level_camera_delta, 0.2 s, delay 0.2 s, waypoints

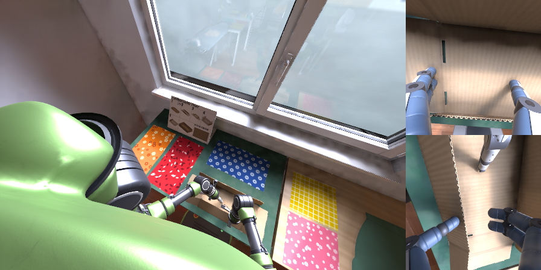R 185 969 76, 8 98 16, 45 -18 88, 46, tips 0 -32 133, 12 31 131, -12 31 130. L 56 994 174, 0 100 1, 90 1 -44, 126, tips 0 75 145, 12 -74 147, -12 -74 147. Base. Camera 1010, 0 82 57, 100 0 0

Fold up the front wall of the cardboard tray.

R489490479508500496496t500504498i500500500m500500500 L496510498499502500490t500493503i500502501m500506502 B500500500
